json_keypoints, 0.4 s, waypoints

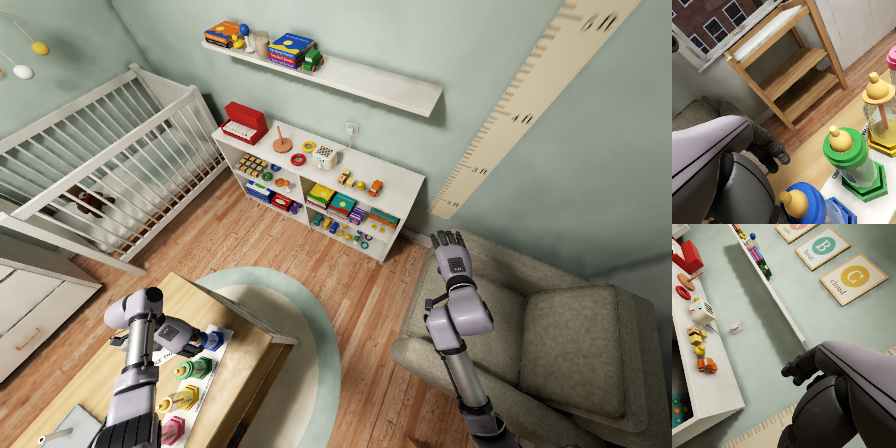R 408 -370 1163, 42 -38 -82, 89 2 45, 96, tips 15 -12 123, 26 105 124, 5 106 125, -16 106 122, -40 102 103. L 335 461 960, 1 1 -100, 71 70 1, 66, tips 15 -6 124, 24 -88 126, 5 -87 126, -11 -40 66, -27 -38 59. Base. Camera 224 -13 1800, 48 -9 -87, -19 -98 0
{"right": {"points": [357.6, -323.9, 1261.7, 356.5, -370.8, 1136.9, 460.1, -368.6, 1189.1], "thumb": [15.0, -12.1, 123.1], "index": [25.9, 105.4, 124.4], "middle": [5.0, 106.3, 125.3], "ring": [-16.1, 106.2, 121.7], "little": [-39.7, 102.0, 103.2]}, "left": {"points": [334.0, 460.4, 1079.6, 366.2, 491.6, 960.2, 304.7, 431.0, 959.1], "thumb": [14.9, -6.1, 124.4], "index": [24.2, -87.6, 125.5], "middle": [5.0, -87.4, 125.5], "ring": [-11.3, -40.1, 65.9], "little": [-27.1, -37.7, 59.5]}, "base": [0.0, 0.0, 0.000]}

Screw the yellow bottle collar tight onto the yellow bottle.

{"right": {"points": [357.9, -323.2, 1262.7, 355.5, -368.9, 1137.5, 459.4, -368.5, 1189.1]}, "left": {"points": [306.5, 484.7, 1125.7, 329.5, 522.2, 1005.9, 285.4, 447.9, 1005.4], "thumb": [15.0, -5.7, 124.4], "index": [24.2, -87.6, 125.3], "middle": [5.0, -88.1, 125.5], "ring": [-11.3, -40.2, 65.9], "little": [-27.4, -37.8, 59.0]}, "base": [-0.2, 0.2, 0.000]}
